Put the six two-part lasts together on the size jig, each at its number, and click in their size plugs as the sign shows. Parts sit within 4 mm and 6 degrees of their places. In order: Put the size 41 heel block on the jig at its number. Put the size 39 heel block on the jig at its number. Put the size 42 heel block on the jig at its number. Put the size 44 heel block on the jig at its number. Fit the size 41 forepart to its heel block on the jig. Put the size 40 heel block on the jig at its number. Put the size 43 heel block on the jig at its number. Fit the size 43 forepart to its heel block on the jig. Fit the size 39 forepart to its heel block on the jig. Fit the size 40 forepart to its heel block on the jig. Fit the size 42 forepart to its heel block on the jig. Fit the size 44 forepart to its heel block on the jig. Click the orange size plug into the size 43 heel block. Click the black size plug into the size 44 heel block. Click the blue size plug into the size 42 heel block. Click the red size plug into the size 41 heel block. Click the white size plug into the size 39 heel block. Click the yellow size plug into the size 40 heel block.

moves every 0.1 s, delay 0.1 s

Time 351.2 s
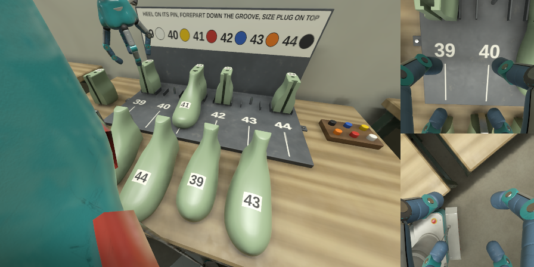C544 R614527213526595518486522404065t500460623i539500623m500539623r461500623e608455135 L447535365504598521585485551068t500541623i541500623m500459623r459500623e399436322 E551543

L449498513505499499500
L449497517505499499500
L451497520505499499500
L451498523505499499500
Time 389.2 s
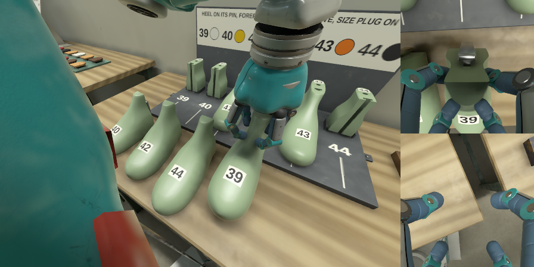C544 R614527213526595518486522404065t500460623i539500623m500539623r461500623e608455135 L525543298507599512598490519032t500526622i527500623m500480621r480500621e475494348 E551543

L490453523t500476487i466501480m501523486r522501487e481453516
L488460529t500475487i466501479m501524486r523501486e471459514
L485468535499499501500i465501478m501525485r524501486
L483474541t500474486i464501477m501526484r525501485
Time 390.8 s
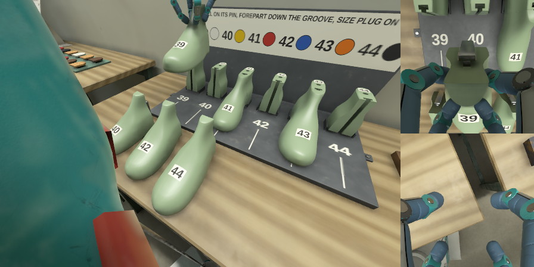C544 R614527213526595518486522404065t500460623i539500623m500539623r461500623e608455135 L495514371505600509597493523031t500526622i527500622m500481621r480500621e422462349 E551543

L482510541i460502472m502530479r529502480
L486522533500499501500i460502472m502530479r529502480
L492526519i460502472m502530479r529502480
L497523506i460502472m502530479r529503480
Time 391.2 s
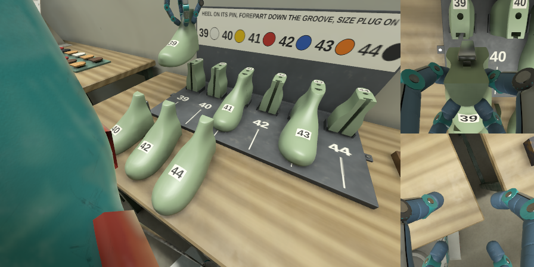C544 R614527213526595518486522404065t500460623i539500623m500539623r461500623e608455135 L488521388504600508597494525032t500526622i527500622m500481621r480500621e422466349 E551543

L499512500500500500500i460502472m502530479r529503480
Li460502471m502530479r529503479
L499498499i460502471m502530479r529503479
Li460502471m502530479r529503479
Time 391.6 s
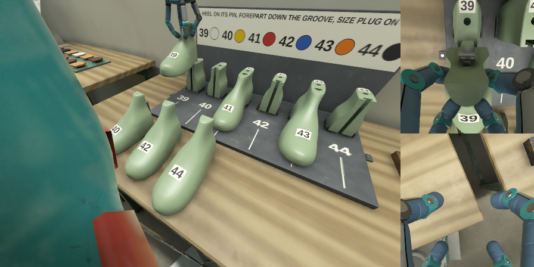C544 R614527213526595518486522404065t500460623i539500623m500539623r461500623e608455135 L487526389504600508597494525031t500526622i527500622m500481621r480500621e422467349 E551543

Li460502472m503530480r529503480
Li460503471m503529479r529503480
L499497498i460503471m503529479r529503480
Li460503471m503529479r529503480
Li460503471m503529479r529503480
Li460503471m503529479r529503480
Li460503471m503529479r529503480
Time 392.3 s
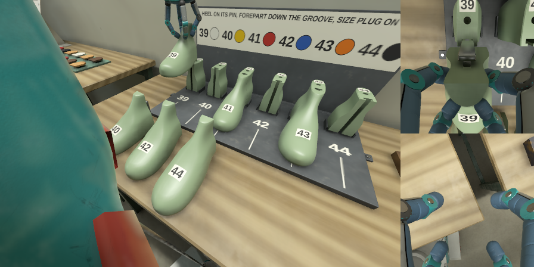C544 R614527213526595518486522404065t500460623i539500623m500539623r461500623e608455135 L487526388504600508597494525031t500526622i527500622m500481621r480500621e422467349 E551543

Li460503471m503529480r529503480
L500498499498501501500i460503471m503529480r529503480
L499500498497501503500t500471482i460503471m503529480r529503480
L499502498497501504500i460503471m503529480r529503480
L499503499i460503471m503529480r528503481
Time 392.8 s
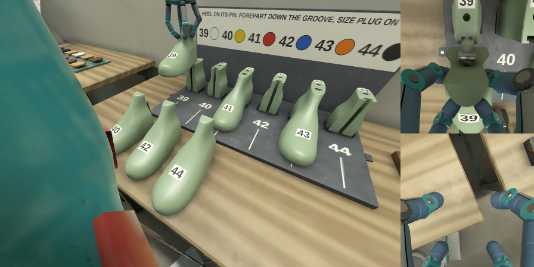C544 R614527213526595518486522404065t500460623i539500623m500539623r461500623e608455135 L487527388501600505597498523031t500526622i527500622m500481621r480500621e424468350 E551543

L500503500i460503471m503529480r528503481
L500502500i460503471m503529480r528503481
L500502500i460503471m503529480r528503481
L500503500i460503471m503529481r528504481
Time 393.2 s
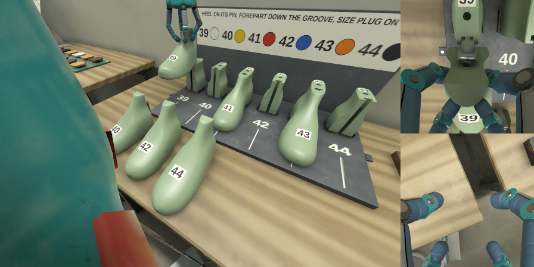C544 R614527213526595518486522404065t500460623i539500623m500539623r461500623e608455135 L487529388500600505597499523031t500526622i527500622m500481621r480500621e425469350 E551543

L499503500i460503471m503529481r528504481
L499503500i460503471m503529481r528504481
L500503500i460503471m503529480r528504481
L500502500i460503471m503528480r528504481
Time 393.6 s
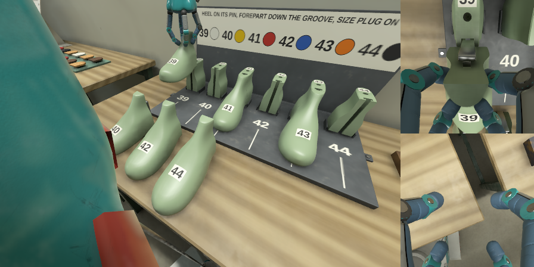C544 R614527213526595518486522404065t500460623i539500623m500539623r461500623e608455135 L488532388500600505597499523031t500525622i527500622m500481622r480500621e425470350 E551543

L500502499i460503471m503528481r528504481
L499503499i460503471m503528481r528504481
L499503499i460503471m504528481r528504481
L499503499i460503471m504528481r528504482
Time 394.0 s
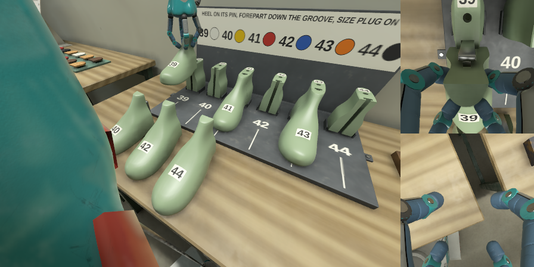C544 R614527213526595518486522404065t500460623i539500623m500539623r461500623e608455135 L487534389500600505597499523031t500525622i527500622m500481622r480500621e425471350 E551543

L500502499i460503471m504528481r528504482
Li460503471m504528481r528504482
Li460503471m504528481r528504482
Li460503470m504528481r528504481
Li460503470m504528481r528504481
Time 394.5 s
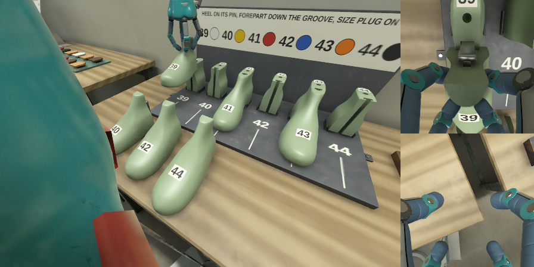C544 R614527213526595518486522404065t500460623i539500623m500539623r461500623e608455135 L488535388500600505597499523031t500526622i527500622m500481622r480500621e425472351 E551543

L499501499i460504470m504528481r528504481
L499508500499500501500i460504470m504528481r528504481
L499516500i460504470m504528481r527504482
L499520500i460504470m504528481r527504482
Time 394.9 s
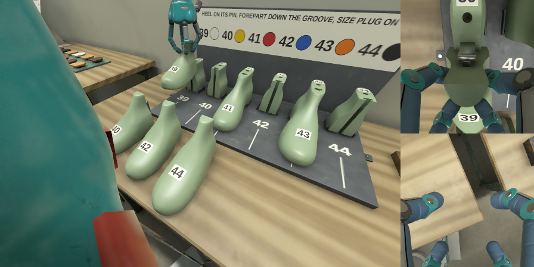C544 R614527213526595518486522404065t500460623i539500623m500539623r461500623e608455135 L487541389499600504597500523031t500526622i527500622m500481622r480500621e426474351 E551543

L499521499500499501500i460504470m504528481r527504482
L500521499i460504470m504528481r527504482
L500521499i460504470m504528481r527504482
L499520499i460504470m504527481r527505482
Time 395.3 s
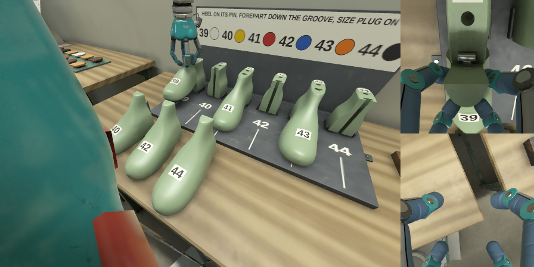C544 R614527213526595518486522404065t500460623i539500623m500539623r461500623e608455135 L487550389499600504597500524031t500526622i527500622m500481622r480500621e428479351 E551543

L499517499i460504470m504527481r527505482
L499512499i460504470m504527481r527505482
L499506499i460504470m504527482r527505482
Li460504470m504527482r527505482
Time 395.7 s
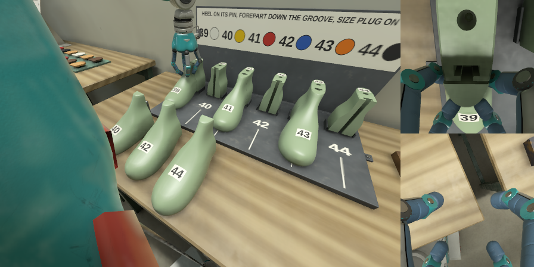C544 R614527213526595518486522404065t500460623i539500623m500539623r461500623e608455135 L487557389499600504597500524031t500526622i527500622m500481622r480500621e428482351 E551543

L500499499i460504470m504527482r527505482
Li460504470m504527482r527505482
Li460504470m504527482r527505482
L500498500i460504470m505527482r527505482
Li460504470m505527482r527505482
Li460504470m505527482r527505483
Li460504470m505527482r527505483
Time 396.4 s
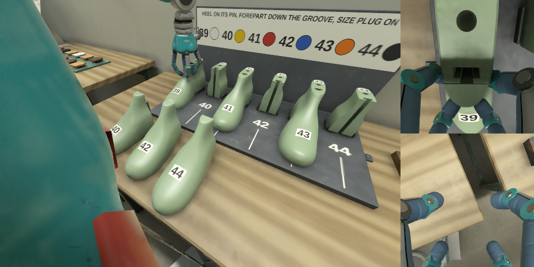C544 R614527213526595518486522404065t500460623i539500623m500539623r461500623e608455135 L487557389499600504597500524031t500526622i527500622m500481622r480500621e429482351 E551543

R497499504500501500500t500502500i497500500m500497500r503500500 L499499499t500481491i472502485m502517491r517502491
R492499514500503501500t500506499i491500499m500491499r509500499 Lt500497499i495501499m501503499r503501499
R487500526499505501500t500501500i499500500m500499500r501500500 L499496499500500500500t500501500i501500500m500499500r499500500
R481501537498508502500 L499489500t500502500i502500500m500497500r497500500
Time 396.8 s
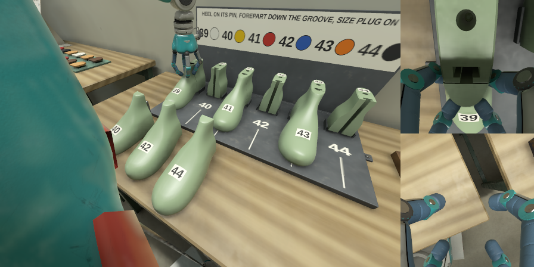C544 R611527220525595517481522404057t500464623i534500623m500534623r466500623e612457143 L487556389499600504597500524034t500528622i529500623m500481622r481500621e428482351 E551543

R476501544498510502500 L500481499t500502499i502500499m500495500r495500500
R475501547499510502500e512508564 L502471496500501499500t500505500i505500500m500490501r490500501
R474501548499510503500e505507566 L504465490501502499500t500506500i505500500m500488501r489500501
R474501548499510503500i501500500m500501500r499500500e500508563 L507466482502503498500t500510501i509500500m500485501r486500501
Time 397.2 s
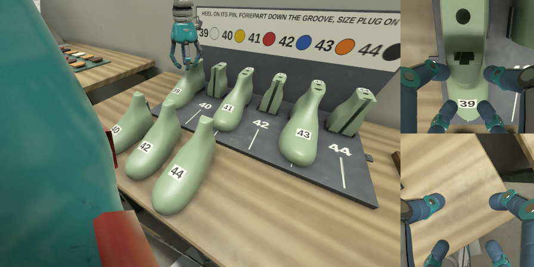C544 R600529240524597511466518408062t500462623i538500623m500538623r462500623e617461170 L488546387500600505597499523047t500533622i533500623m500473622r472500622e426476351 E551543

R475501548499510502500e494506561 L509471475503504497500t500506501i507500500r489500501
R475501547499510502500 L512476470504504497500t500504501i504500500m500492501r492500501
R474501547500510503500 L514483466504505497500
R475501548500510503500 L515487465504506496500m500498500
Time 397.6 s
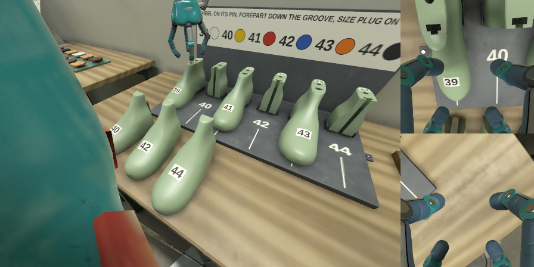C544 R589529261521598506451515414063t500462623i538500623m500538623r462500623e612463196 L494535374505599511599494516064t500539623i539500623m500461623r462500623e423470350 E551543

R475502547500510503500 L515490464503506495500
R475501548500510502500 L515491463503506495500r499500500
R475501547500510502500 L514490464504506496500
R475503547500510503500 L515490463504506496500
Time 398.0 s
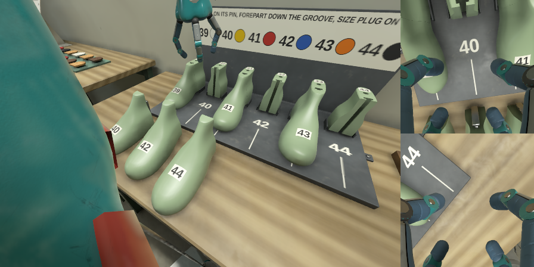C544 R578531283518598502438512423063t500462623i538500623m500538623r462500623e600467218 L501531359513598516599486506065t500539623i539500623m500461623r461500623e423470350 E551543

R477509544500509503500 L515491464503506495500
R480520539501508502500 L514491466503505495500
R485528529501506501500 L512492471503504496500
R492530516501504501500 L510493476502504497500
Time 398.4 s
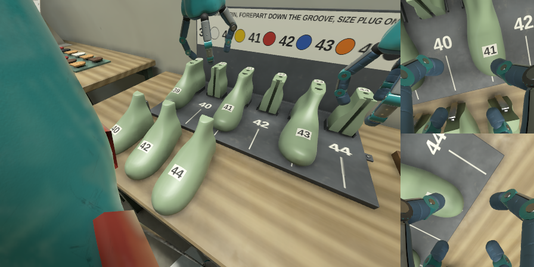C544 R569539300514599499429510431063t500462623i538500623m500538623r462500623e585474233 L508528344521596520598479497065t500539623i539500623m500461623r461500623e427472351 E551543

R497523505 L506495484501503498500
R500511500 L502497493
hold
L499499499
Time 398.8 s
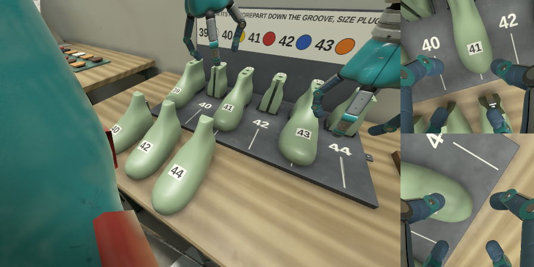C544 R569546301514599500428510432063t500462623i538500623m500538623r462500623e583478234 L510527341523595521597478495065t500539623i539500623m500461623r461500623e429473352 E551543

hold
L500499499 B498500503
B489500514
R498498499 B476499532
R494496498 L494497497 B464499547
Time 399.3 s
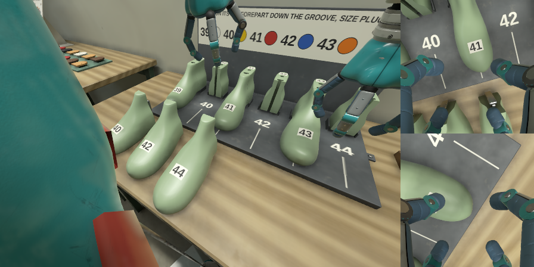C544 R569546301513599500428509432063t500462623i538500623m500538623r462500623e582478233 L510527340522595520597478495065t500539623i539500623m500461623r461500623e428473351 E551543

B456500557
L498498499 B453501565
R501500501 B455502569
B462503566
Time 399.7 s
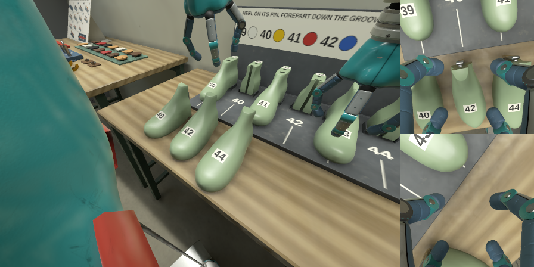C544 R569546301514599500428510432063t500462623i538500623m500538623r462500623e581478234 L509527341523595521597478495065t500539623i539500623m500461623r461500623e425473349 E551543

B472504557
B486505544
R502500501 B496505534
B499505530
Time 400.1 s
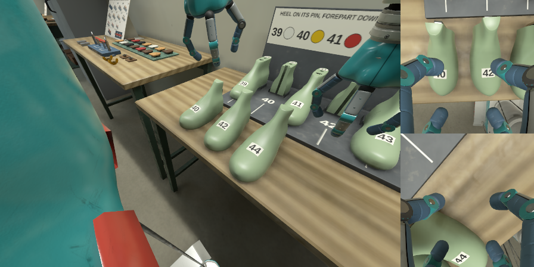C544 R569545302514599500428510432063t500462623i538500623m500538623r462500623e583478235 L509527341523595521597477495065t500539623i539500623m500461623r461500623e428473351 E551543

B499505538
B499507547
B499508556
B500510564
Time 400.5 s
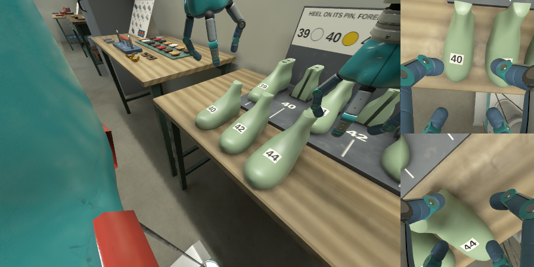C544 R569546301514599500428510432063t500462623i538500623m500538623r462500623e583478234 L509527341523595521597478495065t500539623i539500623m500461623r461500623e429473352 E551543

R500499500 B500511569
B500514565
B501516557
B501518550
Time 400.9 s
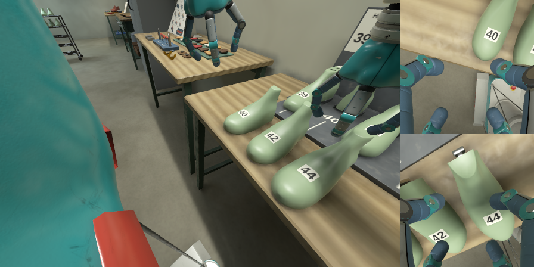C544 R568545301514599500428510432063t500462623i538500623m500538623r462500623e583478236 L509527341523595521597478495065t500539623i539500623m500461623r461500623e426473350 E551543

B501520537
B502522526
B504523517
B512524514
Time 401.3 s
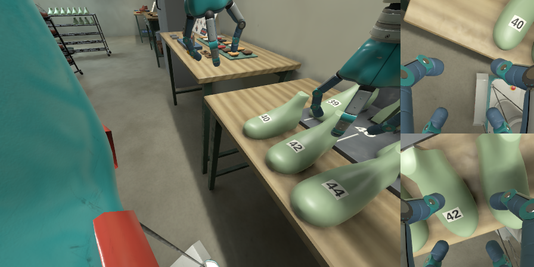C544 R568546301514599500428510432063t500462623i538500623m500538623r462500623e583478235 L509527341523595521597478495065t500539623i539500623m500461623r461500623e428473351 E551543

B525525523
B538524526
B547524534
B550523540
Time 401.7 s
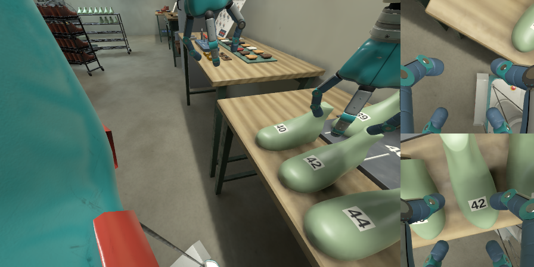C544 R568546301514599500428510432063t500462623i538500623m500538623r462500623e583478234 L509527341523595521597478495065t500539623i539500623m500461623r461500623e428473351 E551543

B548524535
B540525522
L500499500 B528526508
R499498498 L499498498
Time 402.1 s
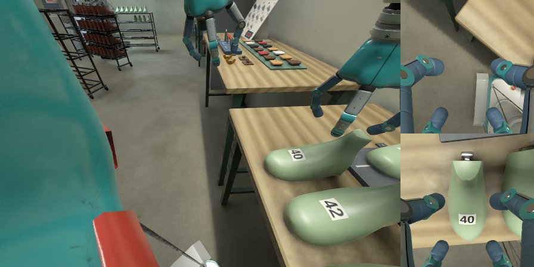C544 R568546301514599500428510432063t500462623i538500623m500538623r462500623e583478235 L509527341523595520597478495065t500539623i539500623m500461623r461500623e428473351 E551543

hold
L499497497
hold
hold
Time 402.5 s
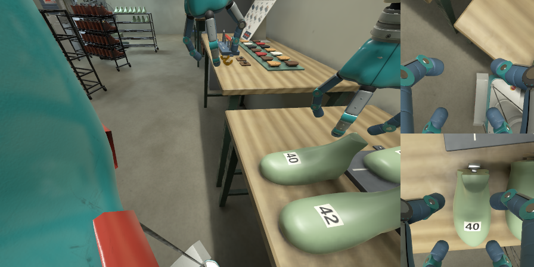C544 R569546301514599500428510432063t500462623i538500623m500538623r462500623e583478234 L510527341523595521597478495065t500539623i539500623m500461623r461500623e429473352 E551543

R500499499
hold
hold
hold
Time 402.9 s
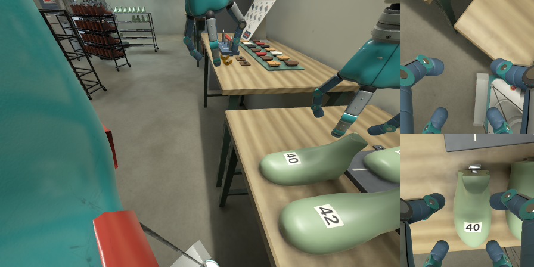C544 R569546301514599500428510432063t500462623i538500623m500538623r462500623e583478234 L510527341523595521597478495065t500539623i539500623m500461623r461500623e429473352 E551543

hold
B500500500 E498500
E485500
E461500
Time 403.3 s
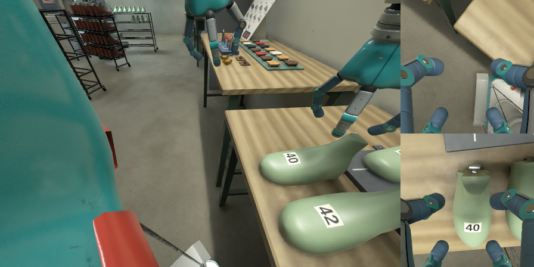C544 R568546302514599500428510431063t500462623i538500623m500538623r462500623e583478234 L509527341523595521597478495065t500539623i539500623m500461623r461500623e428473351 E551543

E431500
E400500
E375500
E355500
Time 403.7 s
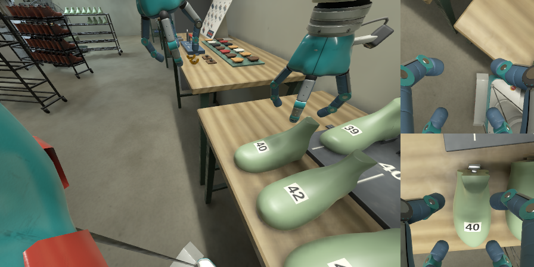C544 R535546321513599505459510409063t500462623i538500623m500538623r462500623e574478264 L466527335513595528592478533065t500539623i539500623m500461623r461500623e387473314 E528543

E343500
E339500
E344500
E358500
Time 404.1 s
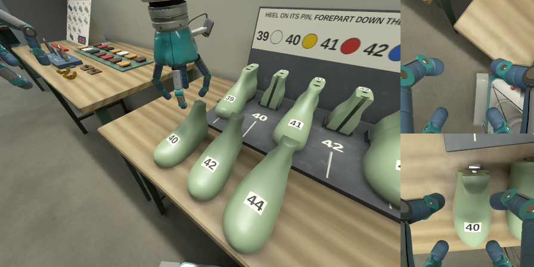C544 R476546324508599511519510402063t500462623i538500623m500538623r462500623e541478299 L411527295495595530557478579065t500539623i539500623m500461623r461500623e359473233 E494543

E379500
E406500
E438500
hold
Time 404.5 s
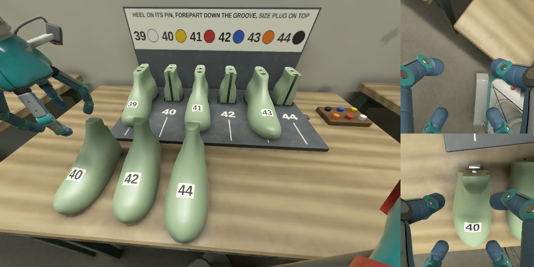C544 R433546298501599514564510424063t500462623i538500623m500538623r462500623e501478309 L390527242481595524510478597065t500539623i539500623m500461623r461500623e375473161 E464543

hold
hold
hold
hold
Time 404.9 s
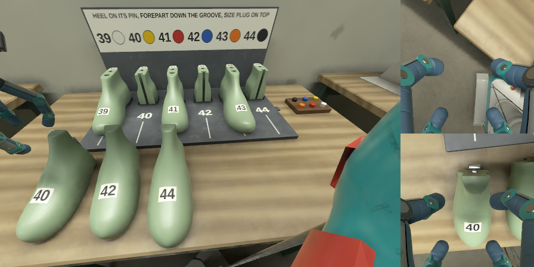C544 R428546293500599514570510429063t500462623i538500623m500538623r462500623e495478309 L389527233479595522503478597065t500539623i539500623m500461623r461500623e380473152 E460543

hold
hold
R502493503
R504489508
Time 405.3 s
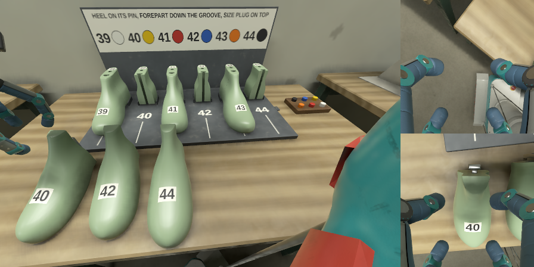C544 R428545294500599514570510429063t500462623i538500623m500538623r462500623e495478309 L389527233479595522503478597065t500539623i539500623m500461623r461500623e380473152 E460543

R506496511501500500500
R507506511
R504513507
R501514503500501500500
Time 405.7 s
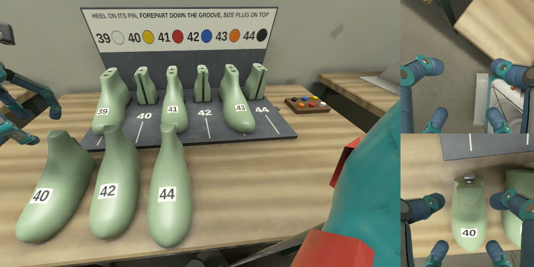C544 R430546298500599515570510429063t500462623i538500623m500538623r462500623e497478312 L389527233479595522503478597065t500539623i539500623m500461623r461500623e380473152 E460543

R501509500
hold
hold
hold
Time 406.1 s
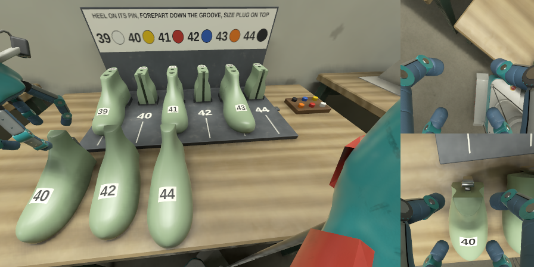C544 R430549298500599514569510429063t500462623i538500623m500538623r462500623e497480312 L389527233479595522503478597065t500539623i539500623m500461623r461500623e380473152 E460543

R501505498
R501513498t500504500i496500500m500496500r504500500
R501519498t500512500i488500500m500488500r512500500
R500520499
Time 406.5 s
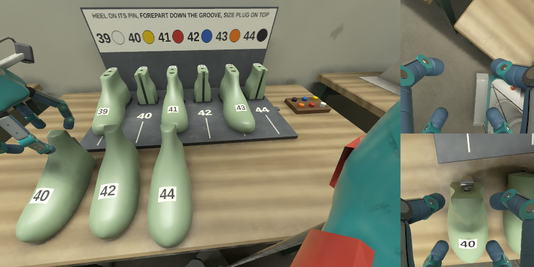C544 R430553298500599515569510429059t500464623i537500623m500537623r463500623e497483311 L389527233479595522503478597065t500539623i539500623m500461623r461500623e380473152 E460543

R500517499t500512500i488500500m500488500r512500500
R501513499t500498500i500500499m500488500r512500500
R501507499t500511495i483500493m500486494r514500494
R501503500t500522489i468500483m500474484r526500484
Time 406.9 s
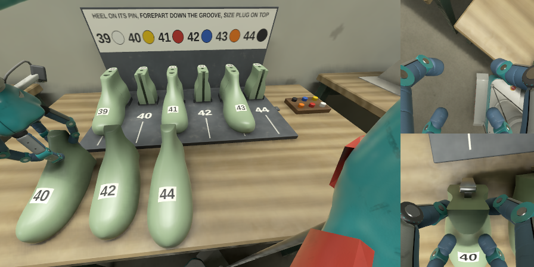C544 R430560297500599515570510429039t500471624i530500623m500523623r477500623e496486309 L389527233479595522503478597065t500539623i539500623m500461623r461500623e380473152 E460543

R500502501501500500500t500520491i473500487m500478487r521500487
R501501501t500517493i476500490m500483492r516500492
Ri475500489m500485493
Rt500518492i475500488m500484493r516500492
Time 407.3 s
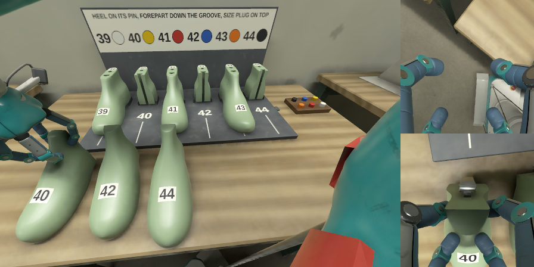C544 R430560297500599514570510429034t500473623i527500622m500520620r480500620e496486310 L389527233479595522503478597065t500539623i539500623m500461623r461500623e380473152 E460543

Rt500519492i473500487m500483492r517500492
Rt500520491i472500486m500482491r518500491
hold
Rt500521489i470500484m500480490r520500489
